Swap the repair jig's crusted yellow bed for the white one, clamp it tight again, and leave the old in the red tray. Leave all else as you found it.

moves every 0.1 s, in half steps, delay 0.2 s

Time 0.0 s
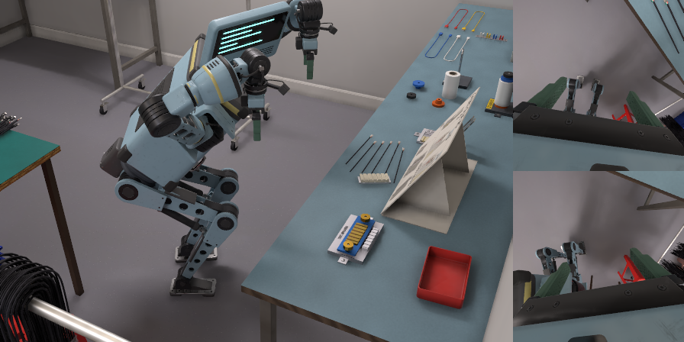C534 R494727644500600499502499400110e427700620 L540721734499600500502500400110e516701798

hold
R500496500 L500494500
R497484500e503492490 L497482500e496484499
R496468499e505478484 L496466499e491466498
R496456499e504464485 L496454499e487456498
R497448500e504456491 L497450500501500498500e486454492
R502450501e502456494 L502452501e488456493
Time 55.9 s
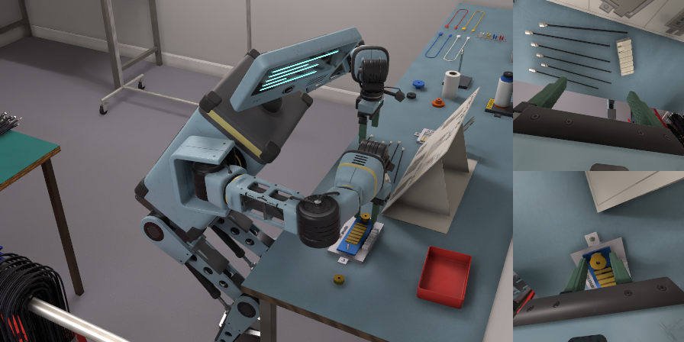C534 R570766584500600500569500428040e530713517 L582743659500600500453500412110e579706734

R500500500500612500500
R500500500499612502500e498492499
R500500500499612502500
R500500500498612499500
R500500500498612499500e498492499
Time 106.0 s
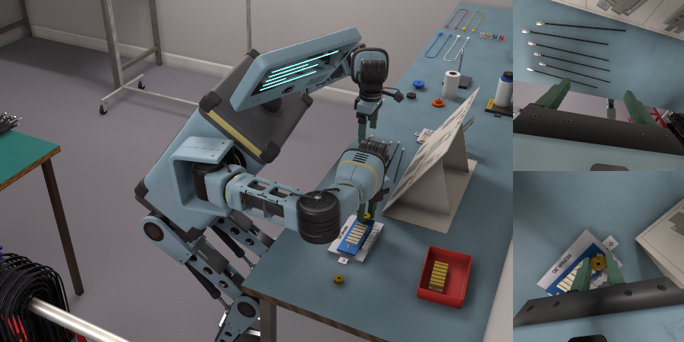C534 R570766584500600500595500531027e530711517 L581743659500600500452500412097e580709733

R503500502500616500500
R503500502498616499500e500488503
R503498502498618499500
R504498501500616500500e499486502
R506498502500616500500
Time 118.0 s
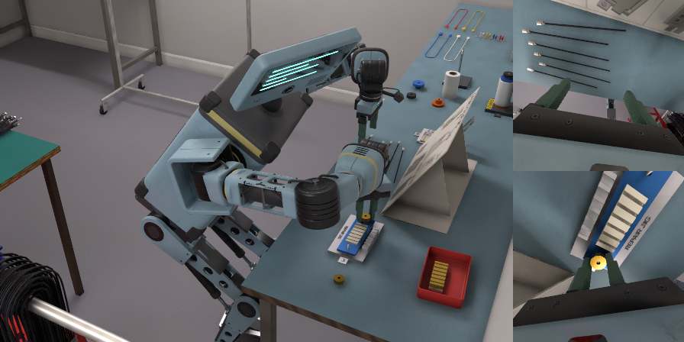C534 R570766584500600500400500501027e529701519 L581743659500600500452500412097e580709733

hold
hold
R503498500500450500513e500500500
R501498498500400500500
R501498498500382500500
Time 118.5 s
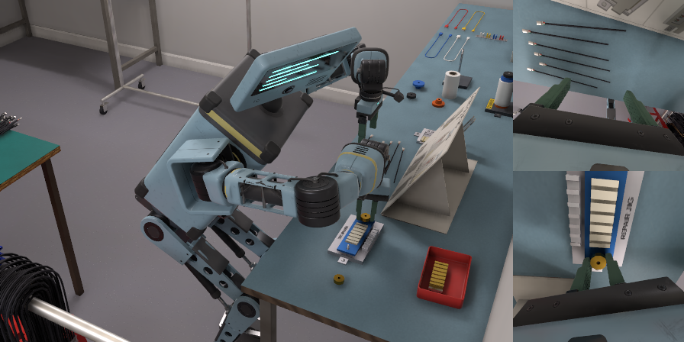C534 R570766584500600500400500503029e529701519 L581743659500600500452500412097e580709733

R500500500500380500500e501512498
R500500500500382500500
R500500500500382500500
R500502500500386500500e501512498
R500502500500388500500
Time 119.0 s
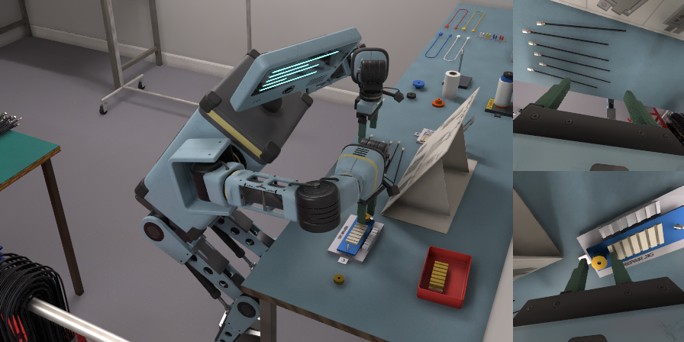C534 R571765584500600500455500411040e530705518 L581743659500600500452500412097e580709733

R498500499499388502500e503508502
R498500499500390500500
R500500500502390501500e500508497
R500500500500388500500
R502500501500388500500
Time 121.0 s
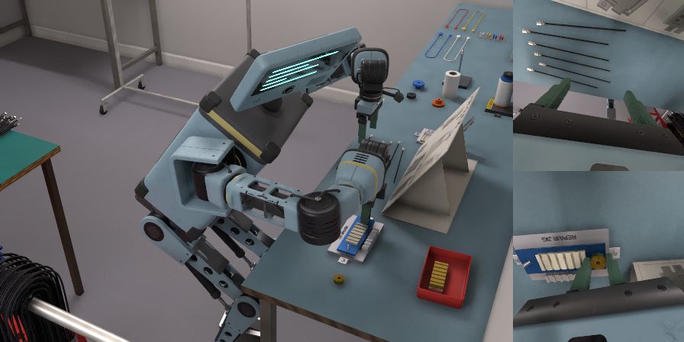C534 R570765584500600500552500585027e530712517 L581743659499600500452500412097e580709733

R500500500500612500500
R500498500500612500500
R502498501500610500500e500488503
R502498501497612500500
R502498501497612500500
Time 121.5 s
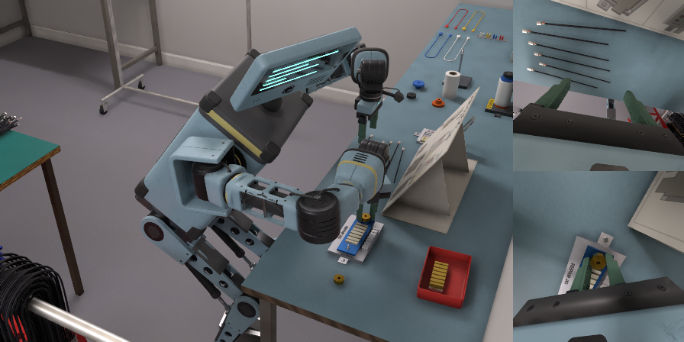C534 R570766584500600500600500495027e530710517 L581743659499600500452500412097e580709733

R502498501500612500500e500490503
R502498501500610500500
R502498501498610499500
R503498502498612499500e499486502
R504498501498612499500
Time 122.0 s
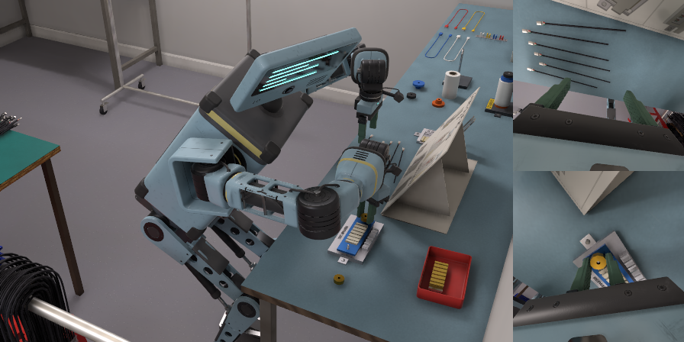C534 R570766584499600499544500410027e530708518 L581743659500600500452500412097e580709733

R504498501498614499500e499486502
R503498500498612499500
R503498500498612499500e497482500
R503498500498612499500
R503498500498614499500
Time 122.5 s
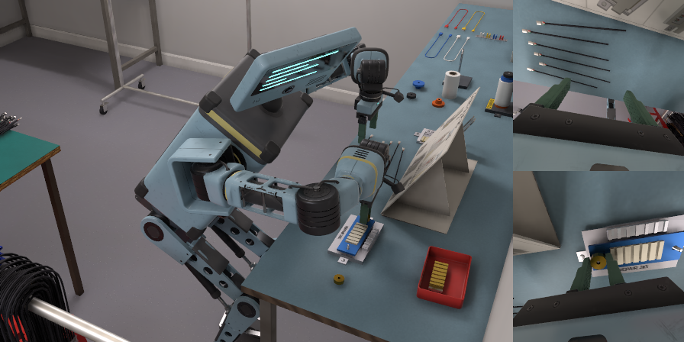C534 R570766584499600500441500419027e530704518 L581743659500600500452500412097e580709733

R503496500497616500500e501482508
R503496500497616500500
R503496500498600499500
R503496500500552500500
R503496500500516500500
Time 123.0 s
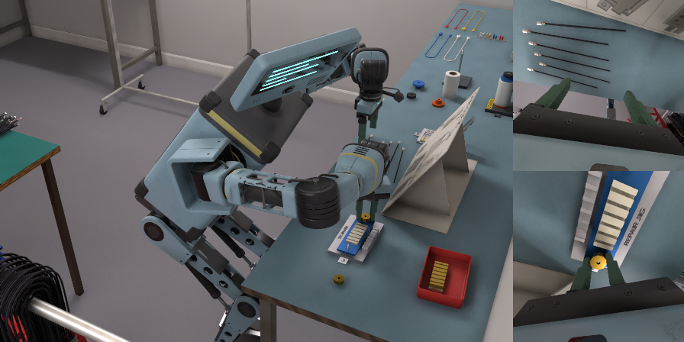C534 R570766584500600500401500510027e529701519 L581743659500600500452500412097e580709733

hold
hold
R501496498500450500513e500500500
R501496498500402500500
R501498498500386500500e501510498
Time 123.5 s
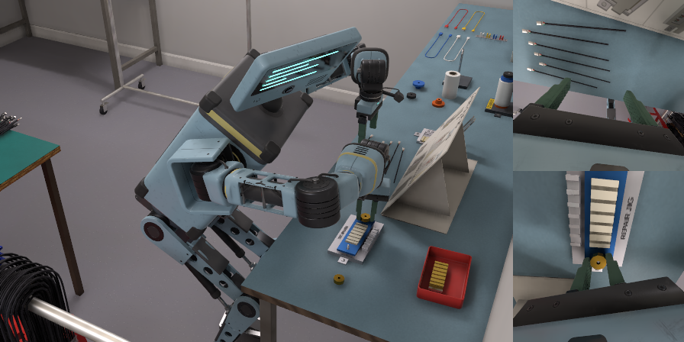C534 R570766584500600500400500503031e529701519 L581743659500600500452500412097e580709733

R500502500500386500500
R500500500500384500500
R500502500500386500500e501510498
R500502500500388500500
R499500502500386500500
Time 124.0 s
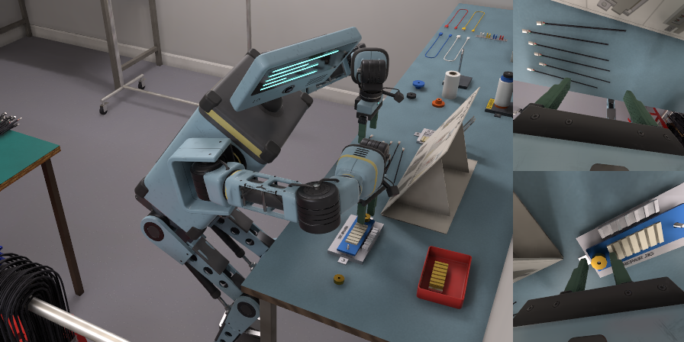C534 R571765584500600500452500412040e530705518 L581743659499600500452500412097e580709733

R500500500502384501500e501512498
R500500500500386500500
R500500500500386500500e502504501
R500500500500386500500
R500500500500386500500
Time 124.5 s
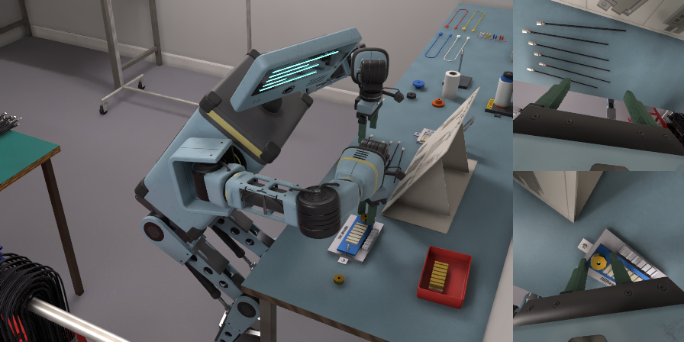C534 R570765584500600500557500418040e530708518 L581743659500600500452500412097e580709733

R498502499500386500500e500510497
R500500500500386500500
R500500500500386500500e502506501
R500500500502386501500
R500500500500386500500e502506501
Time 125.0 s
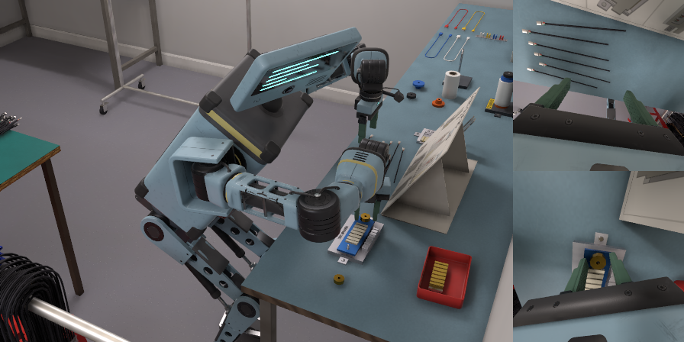C534 R570765584500600499599500513040e530710517 L581743659500600500452500412097e580709733

R500500500500386500500
R500500500500386500500e502508501
R500502500502384501500
R500500500502402501460e500500500
R500500500500484500500
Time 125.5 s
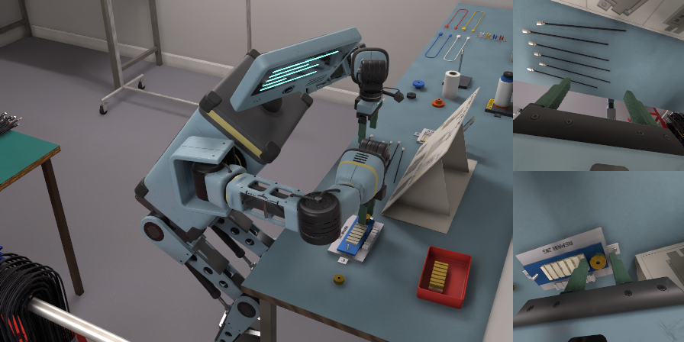C534 R570765584500600499534501594040e531713518 L581743659500600500452500412097e580709733

R500500500498570499500
R500500500500608500500
R500500500500616500500e498492499
R500500500498616499500
R499500502498616499500
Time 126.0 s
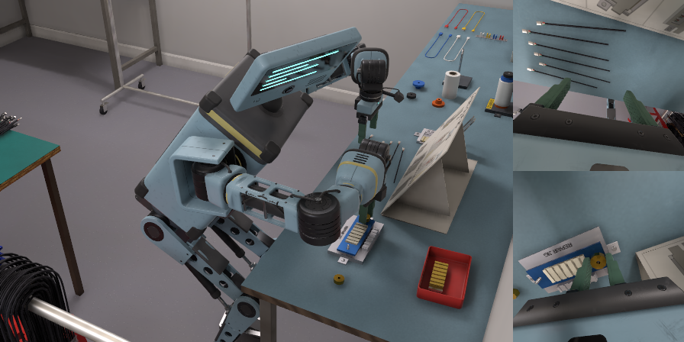C534 R570765584500600500576500565027e530712517 L581743659499600500452500412097e580709733

R500500503498614499500e500488503
R502500501500616500500
R502500501500616500500
R502500501500616500500e500490503
R502498501500616500500
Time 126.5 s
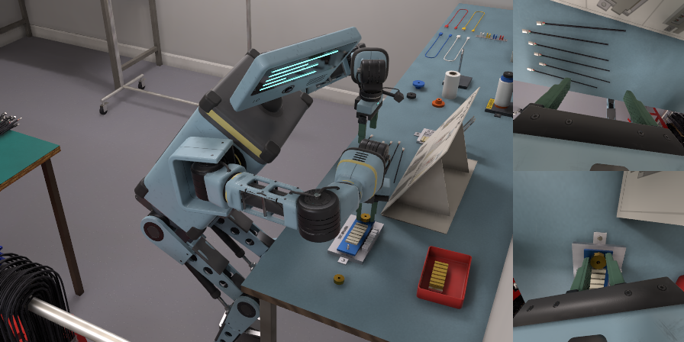C534 R570766584500600500592500462027e530710517 L581743659500600500452500412097e580709733

R503498502500614500500e499484502
R503498502500616500500
R504498501498616499500
R504498501498614499500
R504498501498614499500e499486502
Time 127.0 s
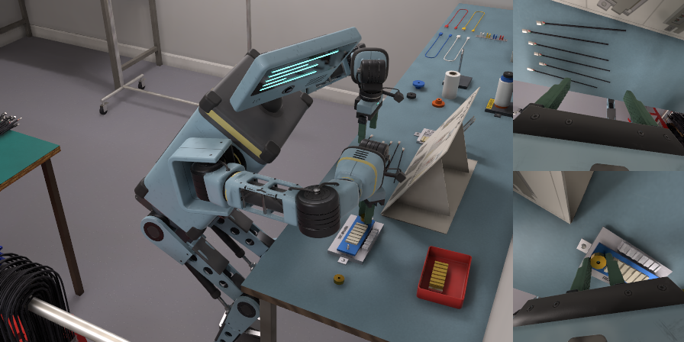C534 R570766584500600500507500400027e530707518 L581743659500600500452500412097e580709733

R504498501498616499500
R503498500498616499500e501484506
R503498500498616499500
R504498498497614500500e498482503
R504498498497614500500
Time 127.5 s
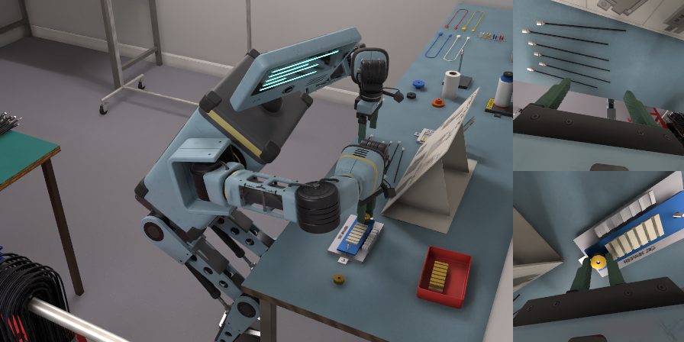C534 R570766584500600500414500449027e530704518 L581743659499600500452500412097e580709733

R503498500498606499500
R503496500500566500500
hold
R501496498500504500500
hold
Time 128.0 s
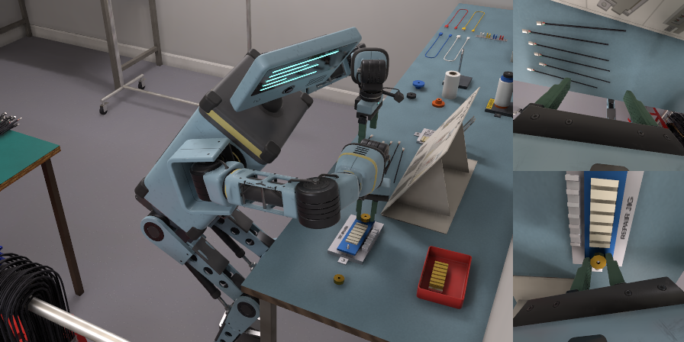C534 R570766584500600500402500519027e529702519 L581743659500600500452500412097e580709733

hold
R501496498500500500515
hold
R501498498
hold
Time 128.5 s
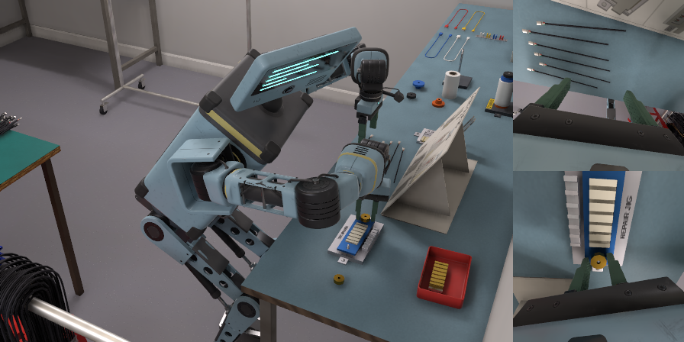C534 R570765584500600500402500520042e529701518 L581743659500600500452500412097e580709733

R500498500500498500500
R498478496500492500500e494480501
R494460488500480500500e486474492
R486466468500448500500
R477482450500416500500
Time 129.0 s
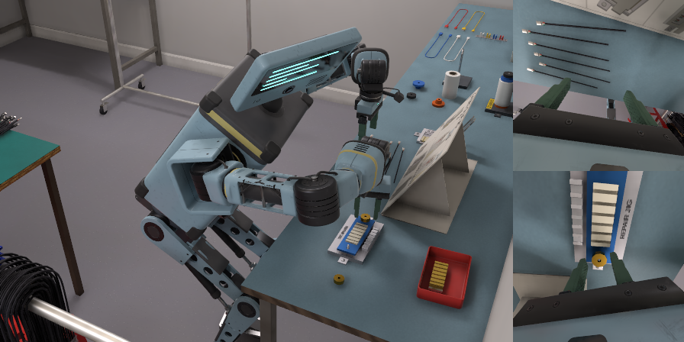C534 R570761582500600500401500512042e528698518 L581743659500600500452500412097e580709733

R474494440500402500500
R473500437500400500500e453514452
R472502439500400500500e451512456
R472500439500398500500e451518458
R474500440499400502500e450518460
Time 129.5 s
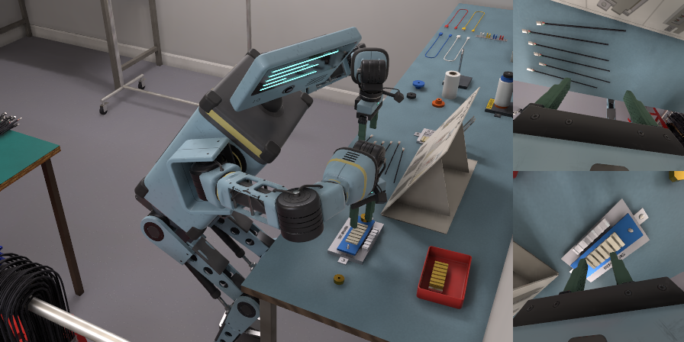C534 R563758567501600500428500430042e516702505 L581743659499600500452500412097e580709733

R474500440499400502500e451514466
R474500440500400500500e448516466
R473500442500402500500e446516469
R473500442500404500500e448512473
R475500441500404500500
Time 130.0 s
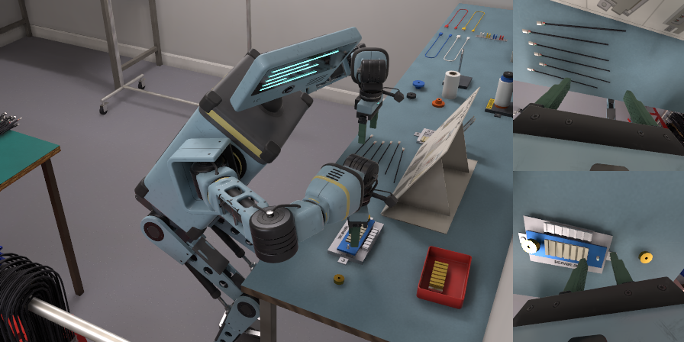C534 R556758550500600500515500401042e501707495 L581743659500600500452500412097e580709733

R475500441500402500500
R473500442500402500500
R474504443500406500500e445508484
R475512446500410500500
R483522461500436500500
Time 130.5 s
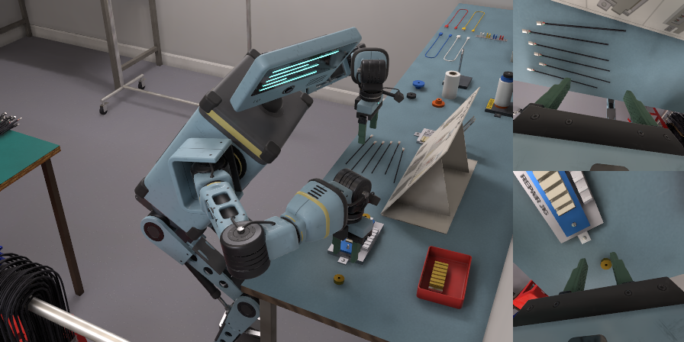C534 R549759534500600500587500452042e486711489 L581743659500600500452500412097e580709733

R491530481499468502500
R499522494
R501508498498498499500
R500500500
hold
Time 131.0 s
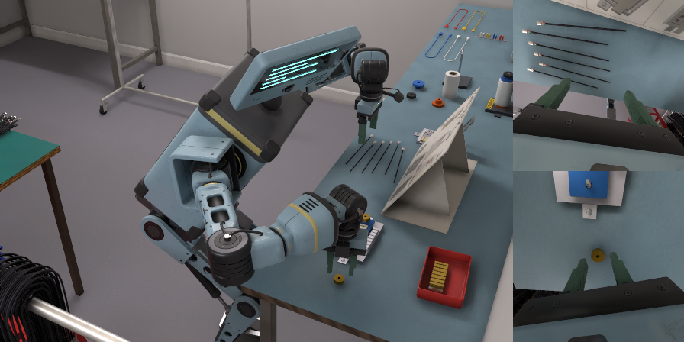C534 R547764528500600499598500481042e481714488 L581743659499600500452500412097e580709733

hold
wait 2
R497508500502470501500
R497516500502446501500
R498524499500458500500
R498528499500478500500
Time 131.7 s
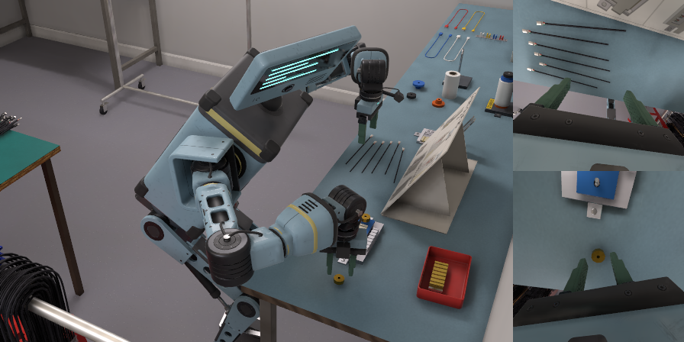C534 R546765528499600500600501502042e481715488 L581743659500600500452500412097e580709733

R498528499
R500522500500498500460
R500512500500500500460
R500504500500500500464
R500500500
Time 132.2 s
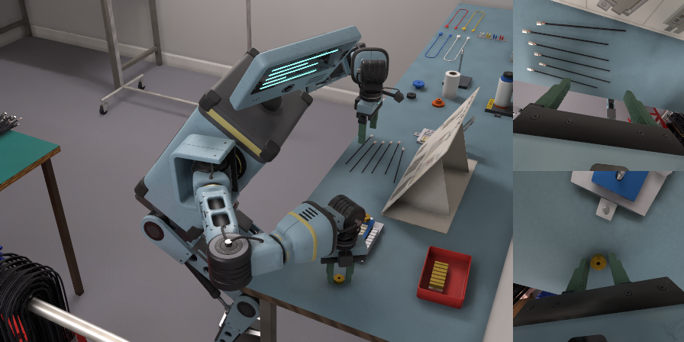C534 R546771528499600500599501512027e480717487 L581743659500600500452500412097e580709733

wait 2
R500476500
R502450504500494500500e504476501
R506440516501464498500e512472504
R511446532501432498500e527480507
R516468540500410500500e538484509
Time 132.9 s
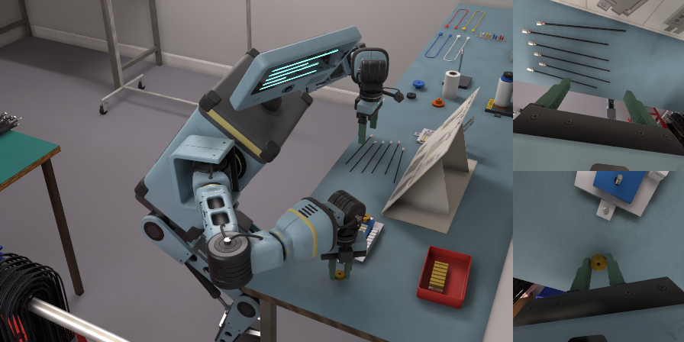C534 R546765529500600500599500517027e481713488 L581743659499600500452500412097e580709733

R515490545502400501500
R517498546503400500500
R517502546501398498500
R517500546501396498500e543496515
R517500546501396498500e540492516
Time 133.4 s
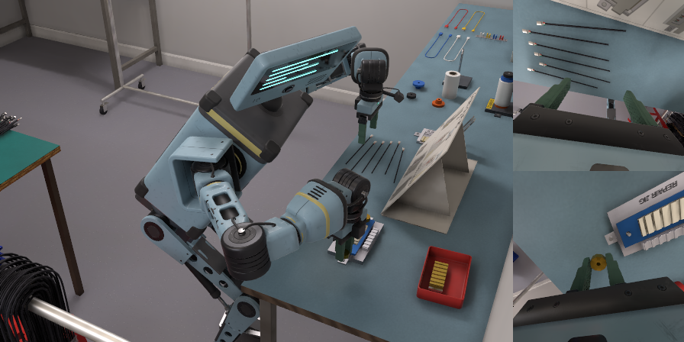C534 R550759541499600500548500587027e493712491 L581743659500600500452500412097e580709733

R517500546501398498500
R515502545501402498500
R510510531502430501500
R505518518502458501500
R503514507501482498500
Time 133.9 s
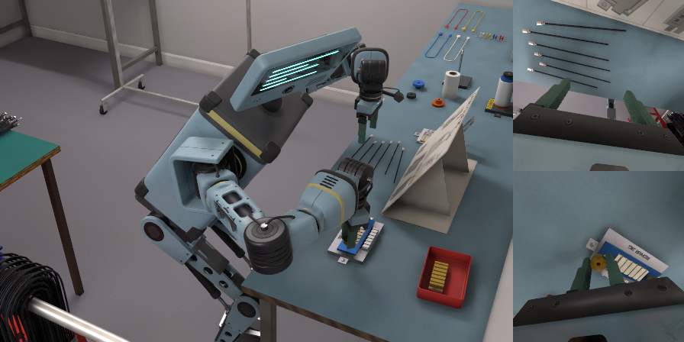C534 R554759553500600500457500590027e504713495 L581743659500600500452500412097e580709733

hold
R500500500500500500500
hold
hold
hold
hold
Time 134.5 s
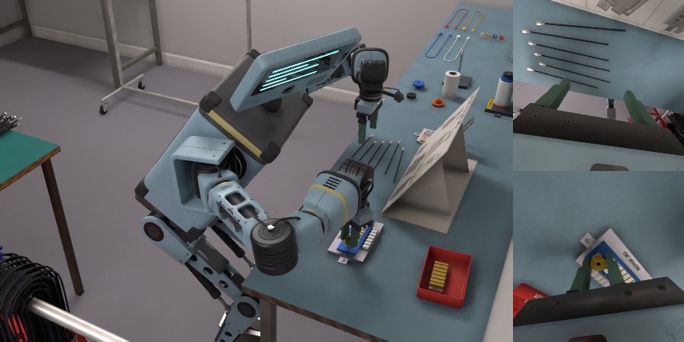C534 R555762554500600500446500584027e504714496 L581743659500600500452500412097e580709733

R498508499500486500500
R498516499498474499500
R498518499498482499500e498502499
R500516500
R500508500
hold
